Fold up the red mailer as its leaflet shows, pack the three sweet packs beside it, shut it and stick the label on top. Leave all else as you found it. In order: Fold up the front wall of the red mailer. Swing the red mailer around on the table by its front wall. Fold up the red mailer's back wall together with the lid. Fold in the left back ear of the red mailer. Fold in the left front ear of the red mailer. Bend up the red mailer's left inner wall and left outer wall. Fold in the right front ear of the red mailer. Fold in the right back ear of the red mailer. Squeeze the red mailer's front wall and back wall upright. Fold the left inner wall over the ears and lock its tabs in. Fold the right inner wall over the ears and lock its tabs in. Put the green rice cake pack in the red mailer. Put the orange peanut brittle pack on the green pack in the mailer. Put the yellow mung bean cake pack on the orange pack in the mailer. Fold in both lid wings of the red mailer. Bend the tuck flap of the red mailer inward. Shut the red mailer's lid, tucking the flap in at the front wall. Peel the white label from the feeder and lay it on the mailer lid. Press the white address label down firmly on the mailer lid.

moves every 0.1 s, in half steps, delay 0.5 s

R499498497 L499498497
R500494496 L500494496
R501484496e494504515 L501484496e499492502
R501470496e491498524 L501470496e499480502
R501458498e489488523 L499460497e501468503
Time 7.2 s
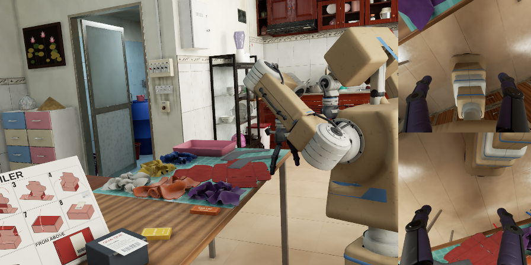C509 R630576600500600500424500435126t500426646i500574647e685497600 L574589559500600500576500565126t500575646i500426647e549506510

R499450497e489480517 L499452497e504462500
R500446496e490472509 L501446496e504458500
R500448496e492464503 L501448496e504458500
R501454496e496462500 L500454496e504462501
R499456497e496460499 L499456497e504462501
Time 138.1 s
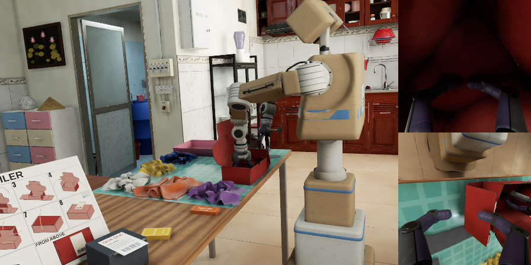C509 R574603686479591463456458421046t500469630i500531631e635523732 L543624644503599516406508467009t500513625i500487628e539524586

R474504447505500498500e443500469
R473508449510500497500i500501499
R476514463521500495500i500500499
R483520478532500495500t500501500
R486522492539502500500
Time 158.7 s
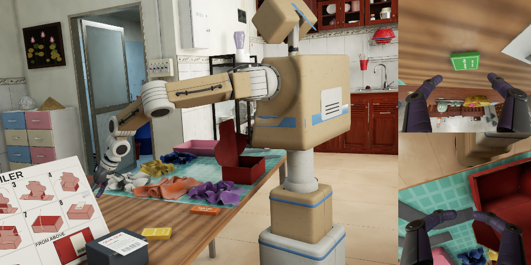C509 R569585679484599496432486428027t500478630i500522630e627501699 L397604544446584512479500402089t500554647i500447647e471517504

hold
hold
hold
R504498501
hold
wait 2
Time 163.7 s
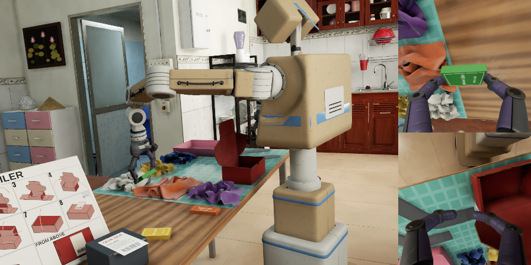C509 R570585682485599496435487426027t500478630i500522630e629501703 L444591570501599517445514418069t500543646i500457646e475503519

B485451534
B487457531
B490467524
B494479515
hold
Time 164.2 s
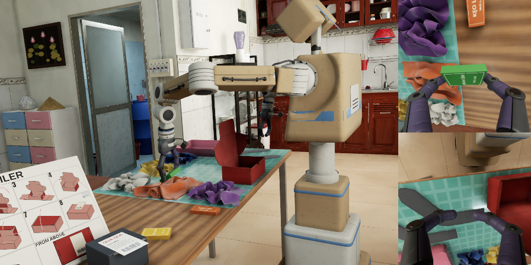C509 R580585696485599493447486417027t500478630i500522630e634501727 L472590567498599516458514410069t500543646i500457646e511504520

hold
hold
hold
hold
hold
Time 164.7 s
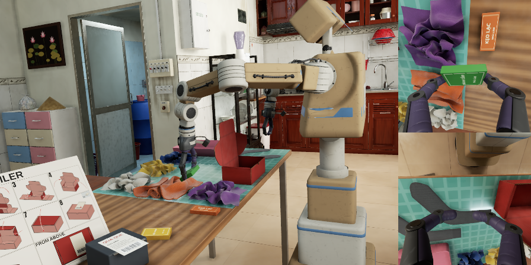C509 R584586704486599492453486413027t500478630i500522630e634501738 L486590567497599516465514407069t500543646i500457646e528504523

hold
hold
hold
hold
L507496503
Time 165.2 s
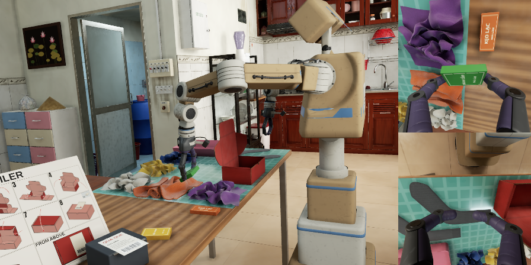C509 R584585703486599492453486413027t500478630i500522630e635501738 L485590567497599516465514408069t500543646i500457646e528504523

L529498518499500502500
L557500535500502504500
L584504554500502506500
L602506568500502506500
L608504574500504506500
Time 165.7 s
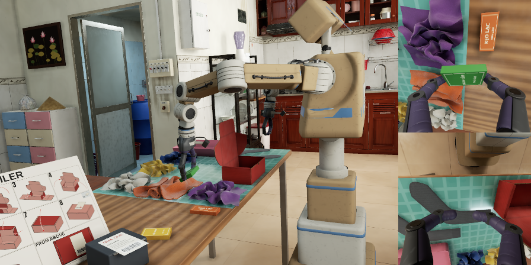C509 R583585703486599492453486413027t500478630i500522630e635501738 L485590567497599516465514408069t500543646i500457646e528504523

L609504579502504507500e487500544
L601504587502504507500
L593502598500504506500
L577500610500502506500
L564498615502502507500
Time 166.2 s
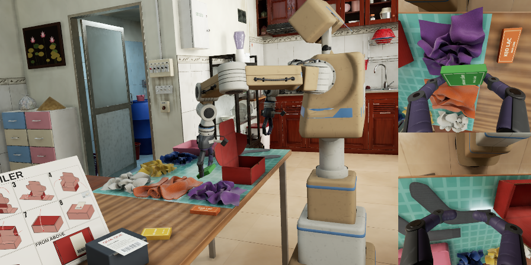C509 R583585703486599492453486413027t500478630i500522630e635501738 L507592581491598516462511408069t500543646i500457646e528505522

L559498619502504507500e516492640
L556498621502504507500e534476644
L552496619502504507500
L553496617502504507500
L545496599502502507500
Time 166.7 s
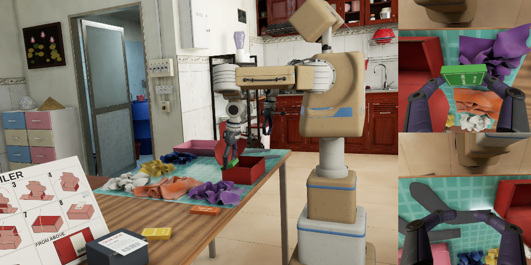C509 R583586704486599492453486413027t500478630i500522630e635501738 L529593608485598516459508409069t500543646i500457646e525506550

L535496576500502504500
L519496540501502503500
hold
hold
hold
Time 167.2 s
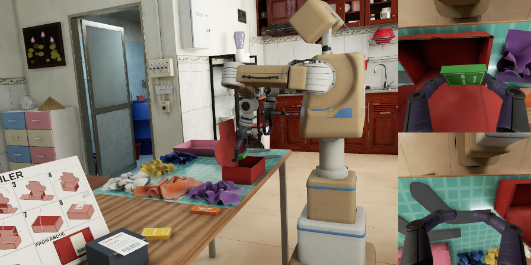C509 R584585704486599492453486413027t500478630i500522630e635501738 L543593639479596516456506410069t500543646i500457646e538504584

hold
hold
L500498496499500502500
hold
hold
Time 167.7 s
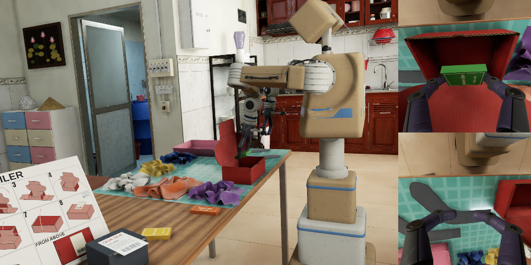C509 R583585703486599492453486413027t500478630i500522630e635501738 L545593645478596517455505411069t500543646i500457646e541504589

hold
L500526496
L498556493
L498576493e504548506
L501576496
L503566497
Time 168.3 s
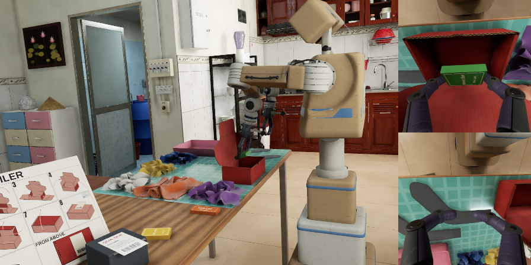C509 R584586704486599492453486413027t500478630i500522630e635501738 L545593645478596516455505411069t500543646i500457646e541504589

L503552497
L501538496
L501530496t500485498i500522497
L501514498t500495500i500508500
Lt500501500i500499500
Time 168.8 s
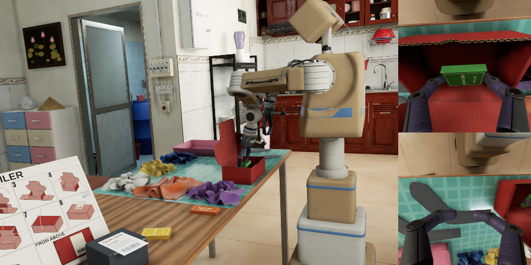C509 R584586704486599492453486413027t500478630i500522630e635501738 L544610644478596516455504411069t500543646i500457646e543516590

Lt500503500i500497500
Lt500505500i500496500
Lt500505500i500496500
Lt500505500
Lt500504500i500499500
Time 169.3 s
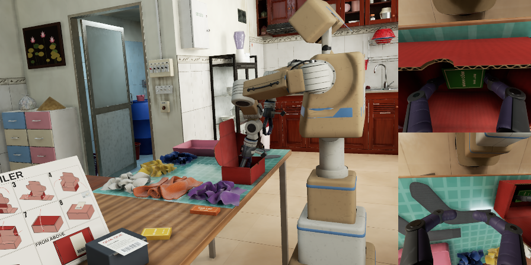C509 R584585704486599492453486413027t500478630i500522630e635501738 L544618644477596516455504411069t500543646i500457646e544521591

L501498496t500503500
hold
hold
L501470496t500501501
L501438496
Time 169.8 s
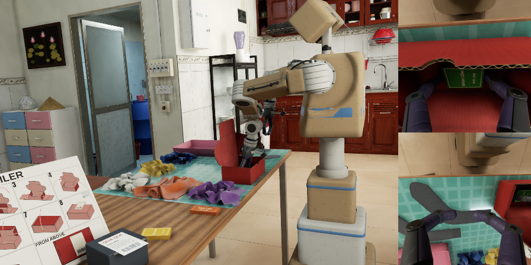C509 R584586704486599492453486413027t500478630i500522630e635501738 L544618644477596516455504411080t500549646i500452646e544521591

L501414498t500499500e488440493
L498406495t500494500i500506501e488432491
L492410476
L482426452499498497500t500496500i500505500
L465458420497498497500i500505500
L453490394496498494500t500499500
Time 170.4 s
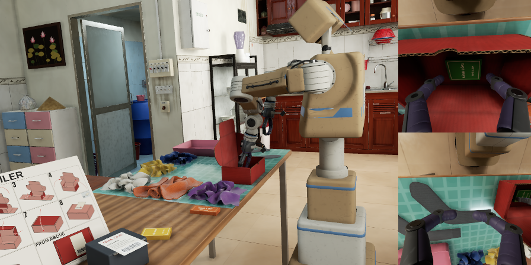C509 R583586704486599492453486413027t500478630i500522630e635501738 L544607644477596517455505411082t500550646i500452646e542514590

L449508383494496493500t500498500
L448510381494496493500t500496500e462498393
L450510382495498496500t500499500i500502500
L451508384495498496500t500495500i500509499
L451510384496498494500t500499500i500501500
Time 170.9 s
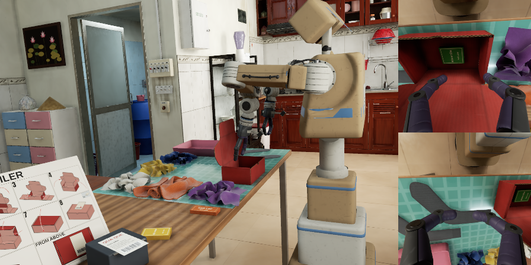C509 R584585704486599492453486413027t500478630i500522630e635501738 L537593629479597516456505410069t500545646i500459647e532503574

L449510383496498494500t500498500
L449510383495498496500i500496500e510504399
L449510383495496496500e517502408
L449510383495496496500e523502414
L450510386495498496500
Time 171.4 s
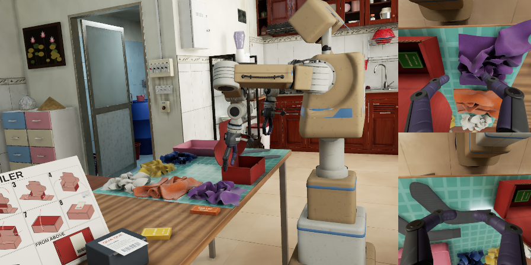C509 R584586704486599492453486413027t500478630i500522630e635501738 L524596601483598512458503409060t500541646i500464646e526503550

L450508386495498496500
L452508387495498496500
L461506407495498496500
L470504428
L483500461
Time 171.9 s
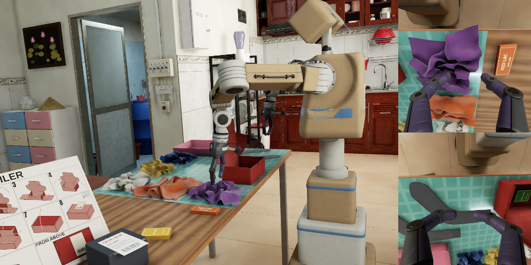C509 R584586703486599492453486413027t500478630i500522630e635502738 L509600567488599507460502408063t500540646i500461647e530505517

hold
hold
hold
hold
hold
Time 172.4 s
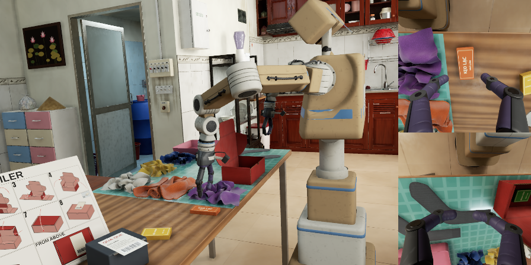C509 R583585703486599492453486413027t500478630i500522630e635502738 L499602545491599505462501408063t500540646i500461647e536507505

L503498503
hold
hold
hold
L504522501500496500500t500497500i500504500
L501550503500494500500t500493499i500509499
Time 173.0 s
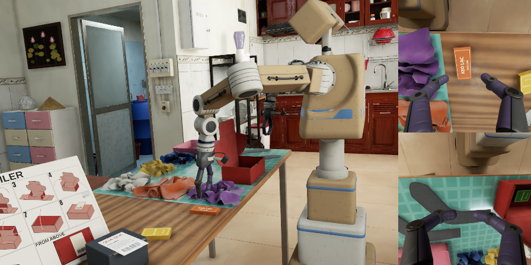C509 R583585703486599492453486413027t500478630i500522630e635502738 L499602545490599504462500408063t500540646i500461647e536507505

L500562504t500497500i500504500
L499556504499496502500t500501500i500499500
L501548503
L502536501
L503518499
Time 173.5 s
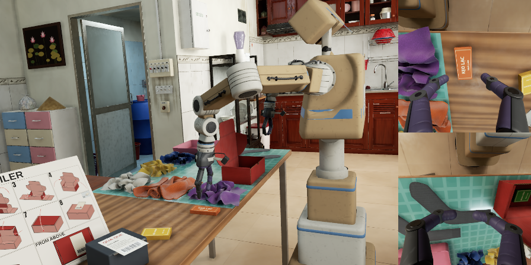C509 R583585703486599492453486413027t500478630i500522630e635502738 L499604546490599504463500407062t500540646i500461646e535508506

L503504499
hold
Lt500494500i500505501
Lt500488500i500512501
L503498499500500500500t500488500
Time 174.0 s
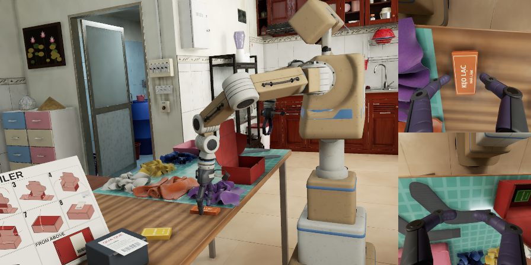C509 R583585703486599492453486413027t500478630i500522630e635502738 L498618547490599503466500406058t500538646i500464646e533515511

Lt500499500i500505500
Lt500493498i500511497
Lt500487496i500521494
Lt500481494i500527491
hold
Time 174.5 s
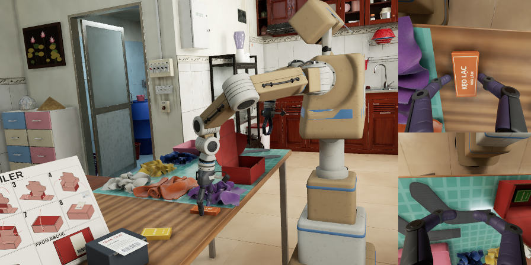C509 R583585703486599492453486413027t500478630i500522630e635502738 L499619547490599504465500406046t500530646i500467647e533515511

Lt500482494
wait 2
L503470499
L504444501
L511430515
L520432536500502500500e495464507
L535450570501502503500e486472531
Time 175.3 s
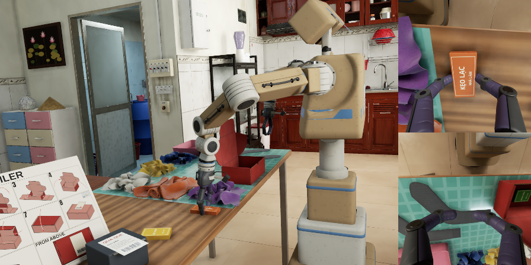C509 R583585703486599492453486413027t500478630i500522630e635502738 L499619547490599504466500406039t500527645i500471646e533516511

L548472598503504503500
L556480616505504504500
L556482616505504504500
L557482619505504504500
Re498500499 L556482614503504503500e476492605
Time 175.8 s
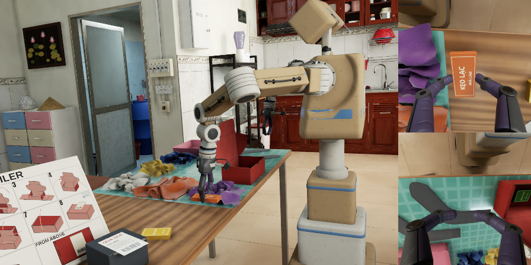C509 R583585703486599492453486413027t500478630i500522630e635502738 L501605552489599504465500406039t500527645i500471646e533508510

L557482617505504504500e484492612
L556482616505504504500e494494616
L557482617505504504500e504494617
L556482616505504504500e514498619
L556482614507504505500e524496615
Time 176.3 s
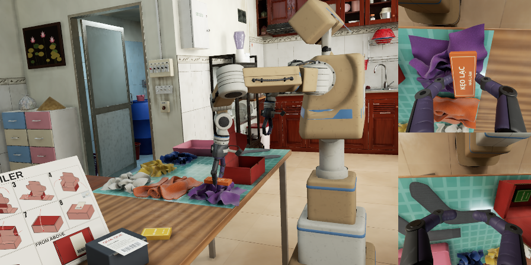C509 R583585703486599492453486413027t500478630i500522630e635502738 L515601582485599508462502408039t500527645i500471646e526507532

L556482614507504505500
L555484612504504506500
L552482608504504506500
L546486591505502504500
L536488568506502502500
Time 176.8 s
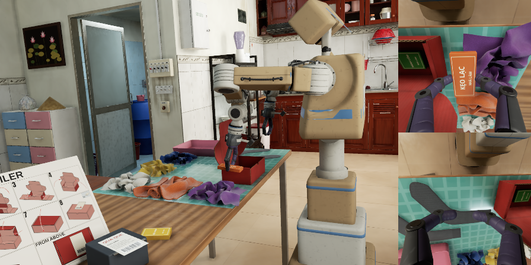C509 R584586704486599492453486413027t500478630i500522630e635502738 L528597610482598511459503409039t500527645i500471646e527505557

L518492535
hold
L501496498
hold
hold
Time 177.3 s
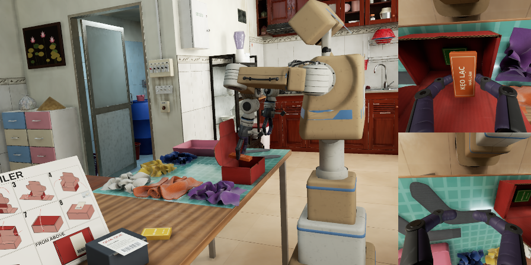C509 R584586704486599492453486413027t500478630i500522630e635502738 L543594642478596516456505410039t500527645i500471646e540505587

hold
L502498494
L500498494
L500498494499500502500
hold
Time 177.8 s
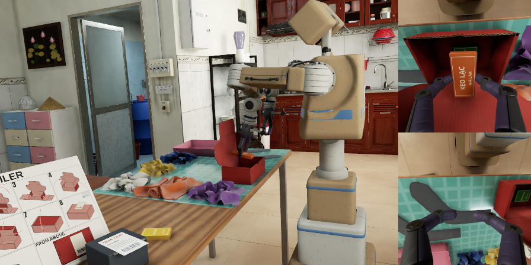C509 R583585703486599492453486413027t500478630i500522630e635502738 L544593645478596517455505411039t500527645i500471646e541505588

hold
hold
L499522497
L499550497
L500566496
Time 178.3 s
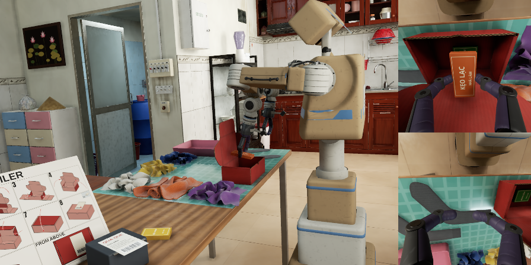C509 R584586704486599492453486413027t500478630i500522630e635502738 L545593644477596517455505411039t500527645i500471646e541505588

L500566496e506540507
L501556498
L503538499
L501530496
L501522496t500487496i500520494
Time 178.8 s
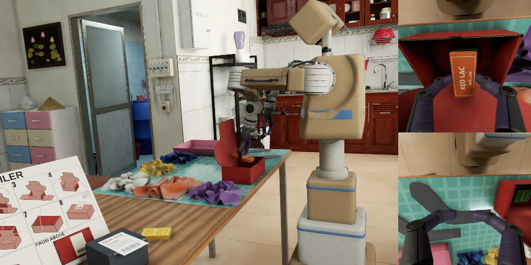C509 R584586704486599492453486413027t500478630i500522630e635502738 L544599644477596516455505411039t500527645i500471646e541509589

L501512496t500495499i500507499
Lt500501500i500499500
Lt500503500i500497500
Lt500506500i500496500
Lt500505500
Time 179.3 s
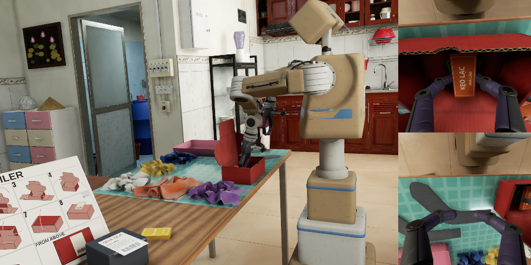C509 R584586704486599492453486413027t500478630i500522630e635501738 L544613644477596516455504411039t500527645i500471646e543518590

hold
Lt500503501
hold
Lt500503501
hold
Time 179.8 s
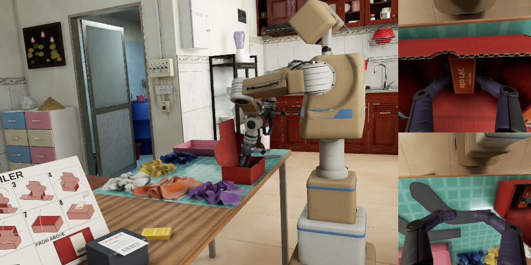C509 R584586704486599492453486413027t500478630i500522630e635501738 L544614644477596516455504411046t500530645i500467647e543519590

Lt500503500
Lt500503500
L501494496t500503500
L501468496
L499436497
L498412495
L495406485t500506500i500494500
L477426455500498500500t500510500i500490500e473444459
L458454421499494502500i500490500e466442439
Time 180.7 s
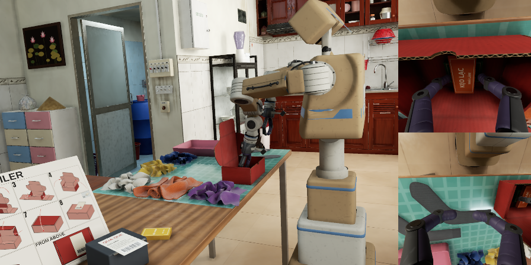C509 R584586704486599492453486413027t500478630i500522630e635501738 L544614644477596516455504411052t500535646i500466647e543519590

L443482394499490504500e458460419
L438500384499490504500e457486406
L437506381499490504500e460496394
L437508381499490504500
L438508384499490504500
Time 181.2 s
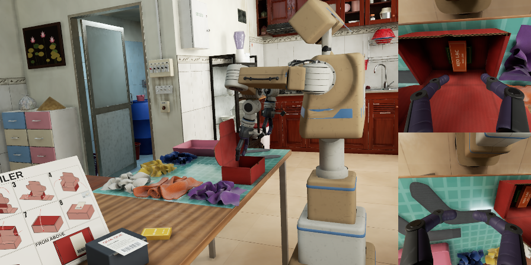C509 R584585704486599492453486413027t500478630i500522630e635501738 L539593636476596517457505410068t500543646i500458647e536502581

L438508384499490504500
L437508381500488504500
L437506381500488504500
L438508384498490506500
L436508383498490506500
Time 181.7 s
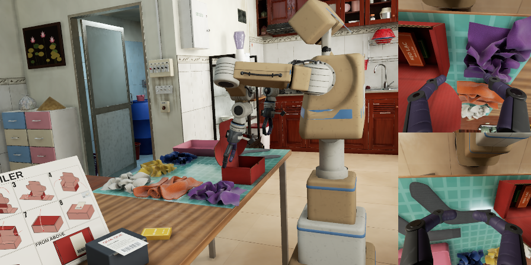C509 R583585704486599492453486413027t500478630i500522630e635502738 L523594608472595514464503407072t500545646i500456647e527500559

L438506384500490504500
L438506384500490504500
L438506384500490506500e539510423
L438508384498490506500
L437506385500490506500
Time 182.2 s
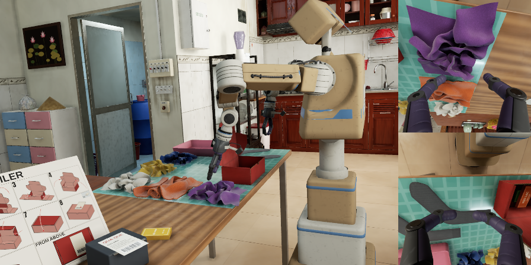C509 R583585703486599492453486413027t500478630i500522630e635502738 L506597577467594511473502404072t500545646i500456647e527504526

L437506385500490506500
L439504386500490506500
L437506385498490506500
L437506385498490506500
L440504389500490506500
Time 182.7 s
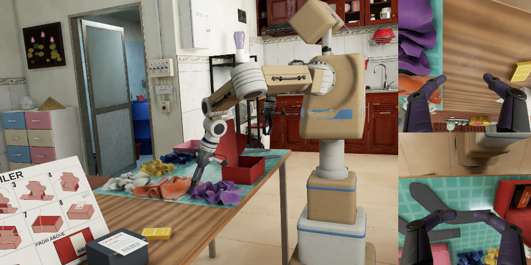C509 R583585703486599492453486413027t500478630i500522630e635502738 L488600546463592508482501402072t500545646i500456647e538507502

L451502406500490504500
L463500430499492504500
L480498464
hold
hold
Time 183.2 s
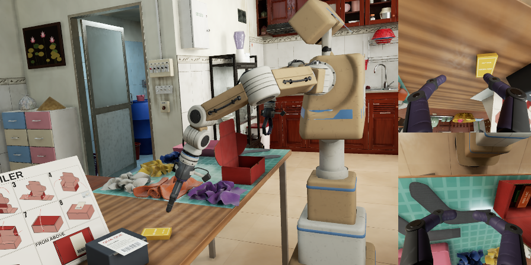C509 R583585703486599492453486413027t500478630i500522630e635502738 L471602516458591504491500400072t500545646i500456647e545511493

L503496503
L501502503t500499500i500501500
L496522500t500495501i500507500
L489544500t500499501i500501500
L485554501t500496500i500506500
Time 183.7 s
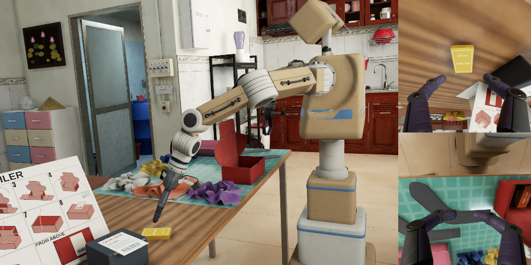C509 R583585703486599492453486413027t500478630i500522630e635502738 L464603503457590502495500400072t500545646i500456647e543513495

L487554501t500501500i500498500
L491544501
L495534502
L499516502501500503500i500499500
L502504501
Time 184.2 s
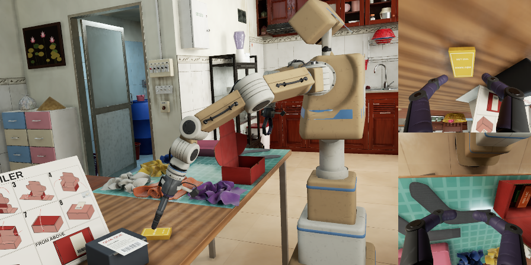C509 R583585703486599492453486413027t500478630i500522630e635502738 L461612503457590502495500400066t500542646i500459647e539518500

hold
Lt500494500i500506500
Lt500488500i500512500
hold
Lt500493500i500508500
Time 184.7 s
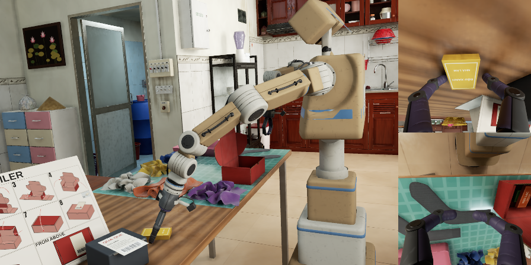C509 R584585703486599492453486413027t500478630i500522630e635502738 L459619503456590503495501400068t500543646i500458646e537524505

Lt500493499i500511499
Lt500486497i500520496
Lt500481495i500527493
hold
L504500500t500481495i500527492
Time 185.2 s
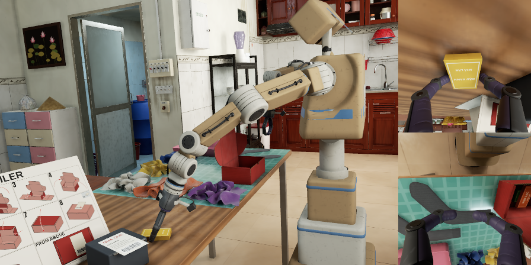C509 R583585703486599492453486413027t500478630i500522630e635502738 L459619503456590502495500400053t500535646i500465646e537524505

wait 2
L507472498
L513444501
L521430517500502500500
L535434537501504498500
L551452567501506498500
L565472592501508498500
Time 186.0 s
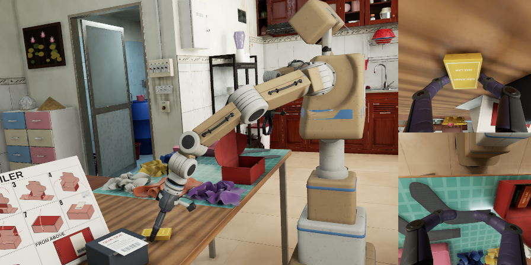C509 R583585703486599492453486413027t500478630i500522630e635502738 L459619503456590503495500400049t500533646i500467646e538523504

L573480604499510497500e509484488
L576480609501510496500e500488500
L576482609501510496500e489490511
L577484610501510496500e481492522
L574482608501510496500e472494532
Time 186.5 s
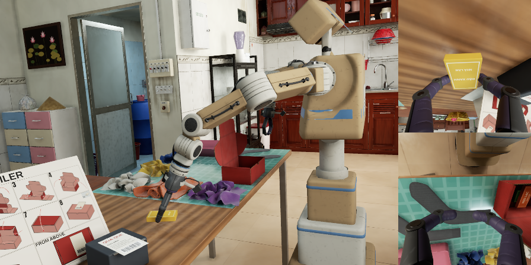C509 R583585703486599492453486413027t500478630i500522630e635502738 L468605513456590504492500400049t500532646i500467646e544514494

L576484609501510496500e462492543
L576484609501510496500e454490557
L574484606501510496500e451488571
L574482606501510498500e452490589
L574484606501510498500e450486605
